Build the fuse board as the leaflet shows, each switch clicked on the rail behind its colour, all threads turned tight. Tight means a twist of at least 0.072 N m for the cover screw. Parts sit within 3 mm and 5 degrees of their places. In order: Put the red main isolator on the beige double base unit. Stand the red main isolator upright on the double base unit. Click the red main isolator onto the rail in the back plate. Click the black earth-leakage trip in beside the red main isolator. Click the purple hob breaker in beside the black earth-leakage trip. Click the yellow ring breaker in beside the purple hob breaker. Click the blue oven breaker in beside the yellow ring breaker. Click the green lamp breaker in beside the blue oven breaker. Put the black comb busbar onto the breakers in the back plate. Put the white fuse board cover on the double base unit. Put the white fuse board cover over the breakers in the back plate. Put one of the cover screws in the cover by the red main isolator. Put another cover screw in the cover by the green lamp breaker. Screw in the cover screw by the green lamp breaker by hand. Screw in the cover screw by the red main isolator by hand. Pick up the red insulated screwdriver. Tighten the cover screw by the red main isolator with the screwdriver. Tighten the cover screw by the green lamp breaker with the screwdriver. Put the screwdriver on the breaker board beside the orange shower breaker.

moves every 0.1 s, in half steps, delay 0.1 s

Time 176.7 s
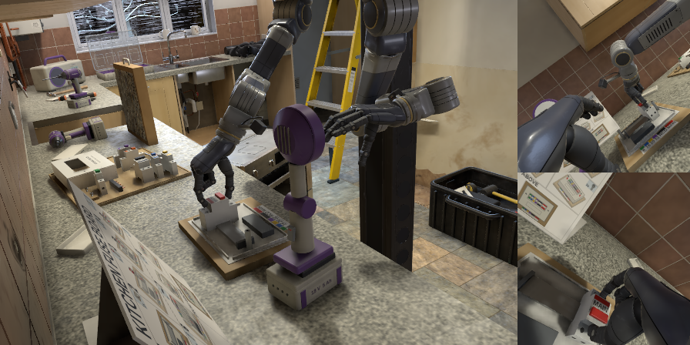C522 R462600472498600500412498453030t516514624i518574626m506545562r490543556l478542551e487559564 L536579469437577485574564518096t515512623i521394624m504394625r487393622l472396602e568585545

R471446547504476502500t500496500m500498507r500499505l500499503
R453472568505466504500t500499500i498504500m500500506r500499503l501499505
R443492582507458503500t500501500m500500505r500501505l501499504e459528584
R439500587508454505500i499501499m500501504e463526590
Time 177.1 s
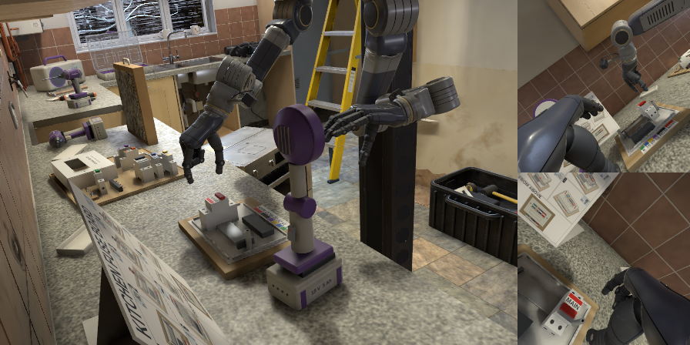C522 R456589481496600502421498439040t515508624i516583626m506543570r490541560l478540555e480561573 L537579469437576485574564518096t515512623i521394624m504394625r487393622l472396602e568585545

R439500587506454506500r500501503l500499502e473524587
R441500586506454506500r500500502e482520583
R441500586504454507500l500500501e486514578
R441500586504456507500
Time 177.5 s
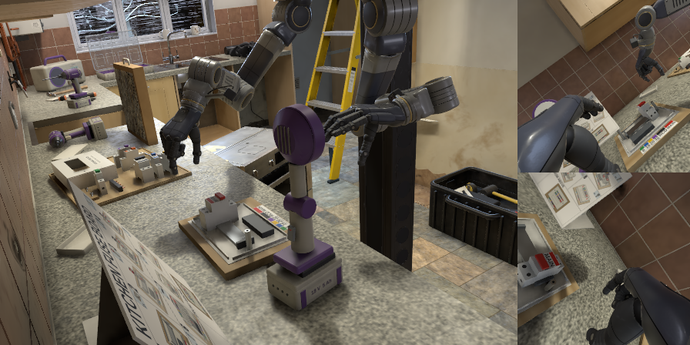C522 R442589501491599504447499416040t515509624i515584625m506544574r490541564l478539559e474566593 L536579469437576485574564518096t515512623i521394624m504394625r487393622l472396602e568585545

R442500587504456507500r500499501
R442500587503454508500
R439500587503454508500
R439500587503454508500
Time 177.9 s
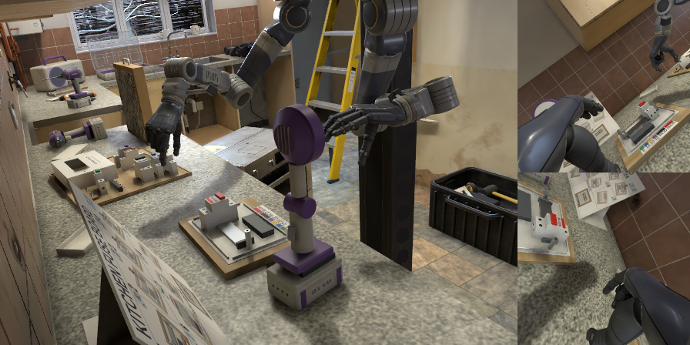C522 R429590520484599502478499402040t515509624i515584625m506544574r490540566l478539559e473568608 L536579469437576485574564518096t515512623i521394624m504394625r487393622l472396602e568585545

R441500586501454509500
R442500587501454509500
R440498588501454509500
R439498587499454510500e471462528
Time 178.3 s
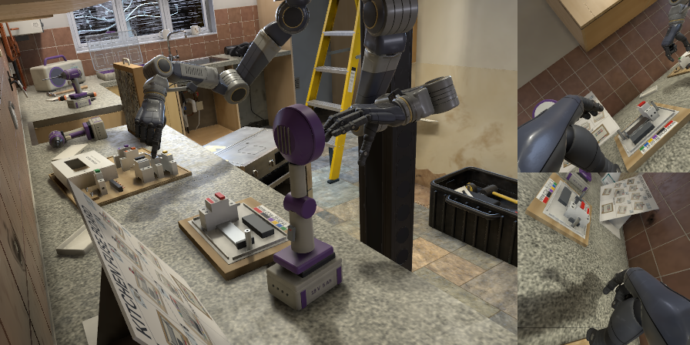C522 R417590536478598497509499400040t515509624i515584625m506544574r490540566l478539559e470565617 L536579469437576485574564518096t515512623i521394624m504394625r487393622l472396602e568585545

R441500586498456508500e467456523
R439502587498456508500
R443500582498458508500
R468498549499472506500
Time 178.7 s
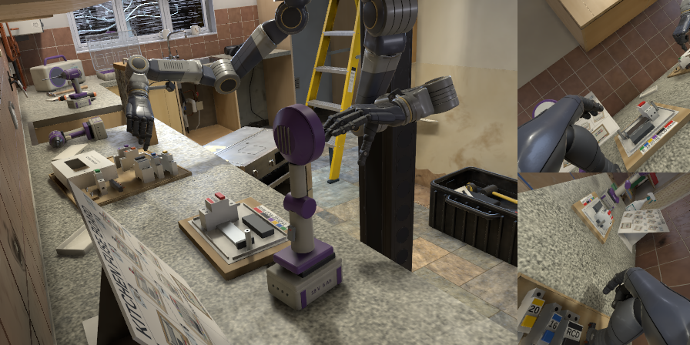C522 R401590558475596487546500411040t515509624i515584625m506544574r490540566l478539559e463556622 L536579470437576485574564518096t515512623i521394624m504394625r487393622l472396602e568585545

hold
hold
hold
hold
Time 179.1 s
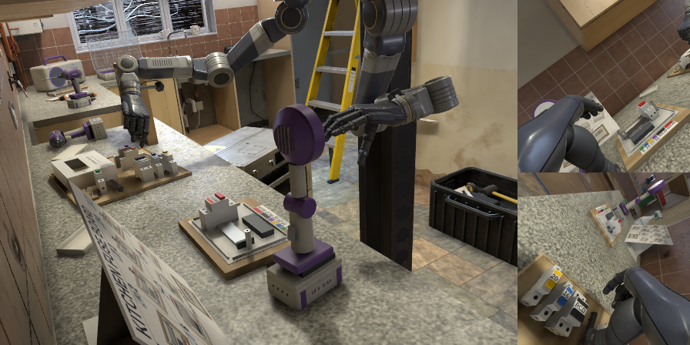C522 R396590564474595482557500418040t515509624i515584625m506544574r490540566l478539559e460551622 L536579470437577485574564518096t515512623i521394624m504394625r487393622l472396602e568585545

hold
hold
R503500498
hold
hold
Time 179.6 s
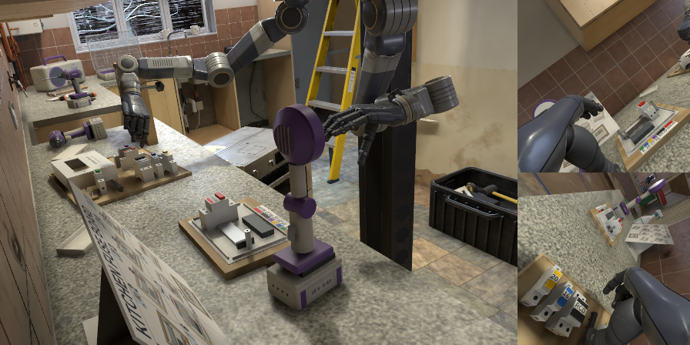C522 R396590564474595483556501417040t515509624i515584625m506544574r490540566l478539559e460551622 L536579470437577485574564518096t515512623i521394624m504394625r487393622l472396602e568585545

hold
R501530502
R499562503
R499564503
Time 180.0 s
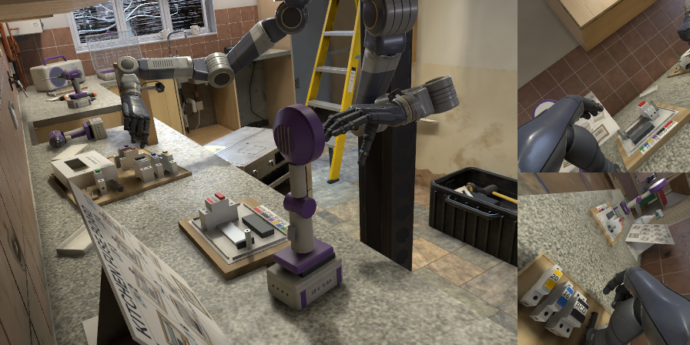C522 R396593564474595483556501417040t515509624i515584625m506544574r490540566l478539559e461552622 L536579470437577485574564518096t515512623i521394624m504394625r487393622l472396602e568585545

R500550500
R502538499
R504526500
R504510500
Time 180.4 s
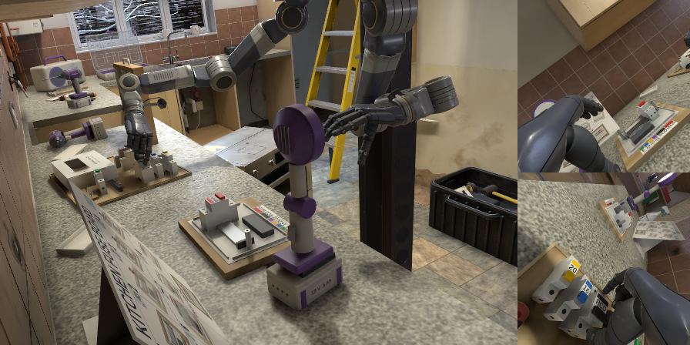C522 R396605564474595483556500417040t515509624i515584625m506544574r490540566l478539559e462554619 L536579469437577485574564518096t515512623i521394624m504394625r487393622l472396602e568585545

R503500501
hold
Rt500505500i500494500
hold
Ri500494500
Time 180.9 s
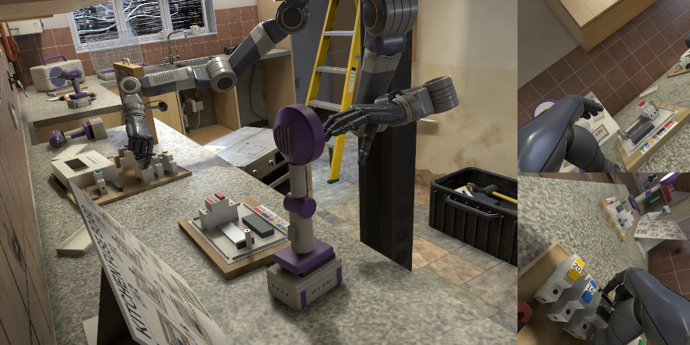C522 R396607564474595483556501417038t515510624i515583625m506544574r490540566l478539559e462555619 L536579470437577485574564518096t515512623i521394624m504394625r487393622l472396602e568585545

Rt500503500i500495500
Rt500503500i500496500
Rt500504500i500496500
Rt500504500i500496500
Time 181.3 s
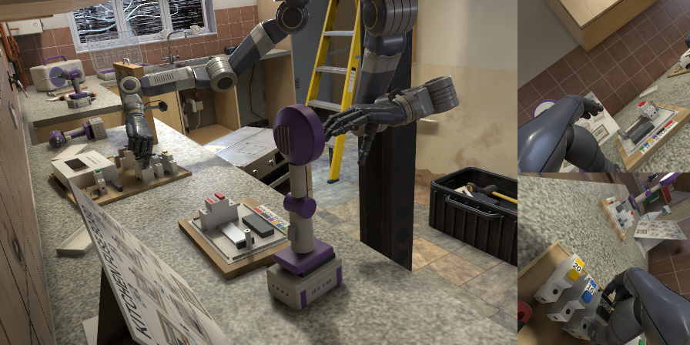C522 R396607564474595483556501417030t515515624i515576625m506544574r490540566l478539559e462555619 L536579470437577485574564518096t515512623i521394624m504394625r487393622l472396602e568585545

Rt500504500i500501500
Rt500501500i499500500
Rt501511498i501489498m500500499r500500499l501500499
Rt502523495i503477495m500500497r500500497l501500497
Rt502531491i504470491
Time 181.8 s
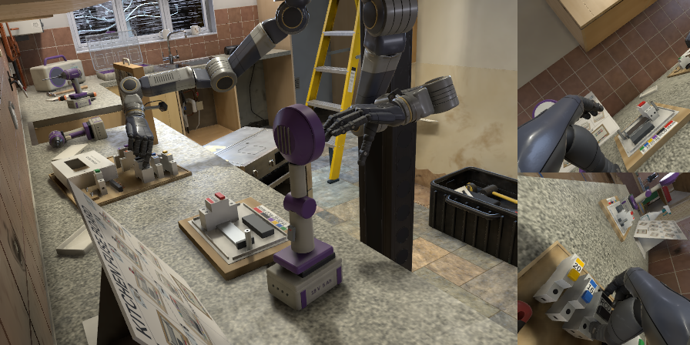C522 R396607564474595483556501417025t515519624i515574625m506544573r490540565l479539559e462555619 L536579470437577485574564518096t515512623i521394624m504394625r487393622l472396602e568585545

Rm500500497r500500497l501500497
Rt502532490i503470490m500500497r500500497l501500498
Ri504470490m500500497l501500498
Rm500500497r500500497l500500498
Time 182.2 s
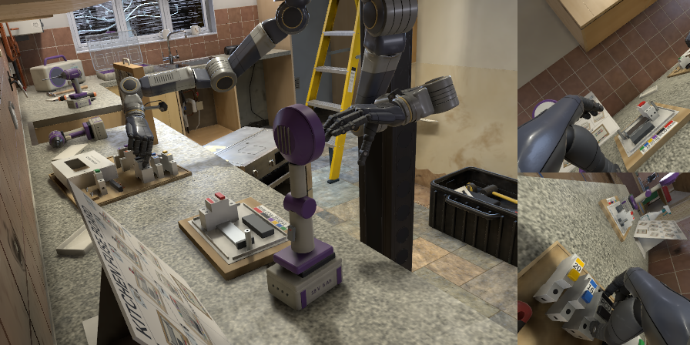C522 R396607564474595483556501417023t515520624i514573625m506544569r490540561l479539555e462555619 L536579470437577485574564518096t515512623i521394624m504394625r487393622l472396602e568585545

hold
Rm500500497r500501497l500500498
R503494501
R503468501t503531491m500500497l500501498
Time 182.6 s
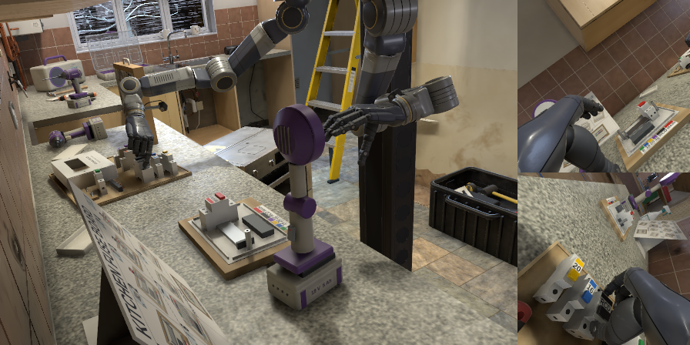C522 R396607564474595483556500417023t515520624i516573625m506544566r490540559l479539553e462555619 L536579469437577485574564518096t515512623i521394624m504394625r487393622l472396602e568585545

R503438501m500501498r500501498
R503426501e490478514
R504424500499500498500
R505416497499502498500m500500499r499502499l500501500
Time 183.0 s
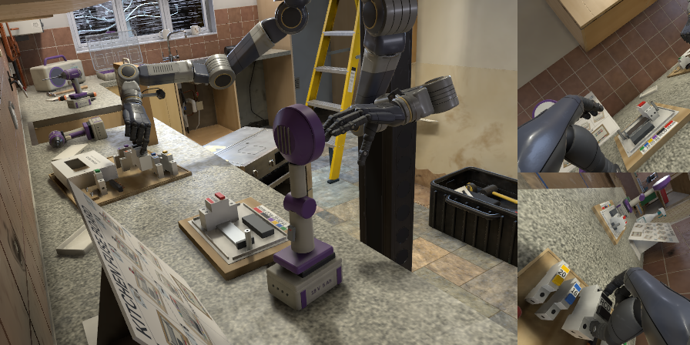C522 R396594564474595483556501417024t515520624i516573625m506545563r490541556l479540551e461553621 L536579470437577485574564518096t515512623i521394624m504394625r487393622l472396602e568585545

R511418488500508500500
R531444463500524500500
R553476438500542500500
R564492423500552500500e537556502
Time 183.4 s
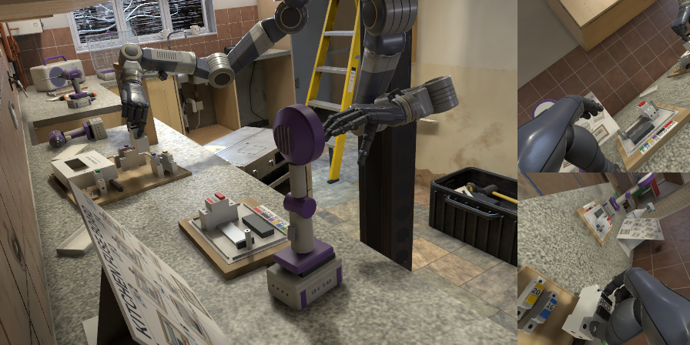C522 R400581558473595487545500411024t515520624i516573625m506545562r490543556l478541551e461552623 L536579470438577485574564518096t515512623i521394624m504394625r487393622l472396602e568585545

R565494420500554500500e532546494
R565496420498554501500e527538483
R563496421498552501500
R563496421499552498500
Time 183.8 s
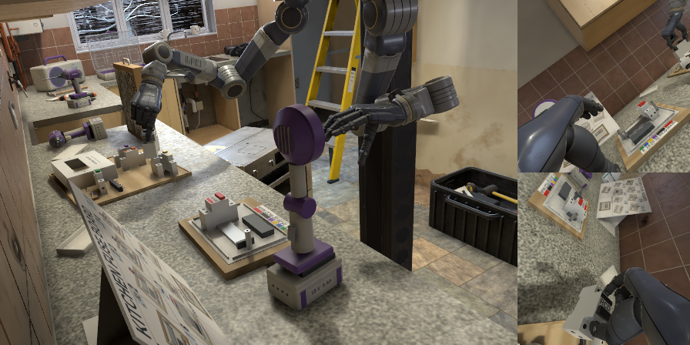C522 R414580541469595499505501400024t515520624i516573625m506545562r490543556l478541551e468563622 L536579469437577485574564518096t515512623i521394624m504394625r487393622l472396602e568585545

R562498422499554498500
R562498422500554500500
R561496420498554501500
R560498423498552501500
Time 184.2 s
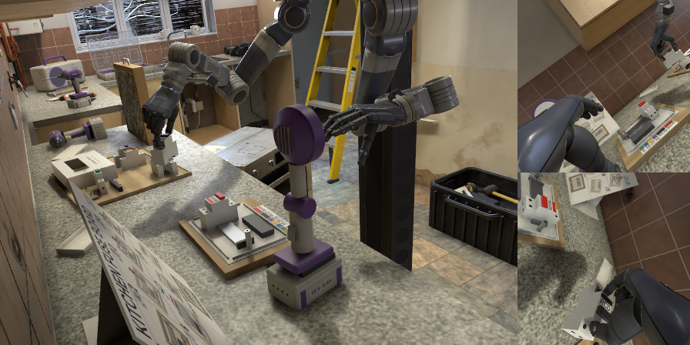C522 R425580526471595510470501405024t515520624i516573625m506545562r490543556l478541551e470566610 L536579469437577485574564518096t515512623i521394624m504394625r487393622l472396602e568585545

R558498424500552500500
R560496423500554500500
R560496423500554500500t504531490l500501499
R558498424500554500500e522456390
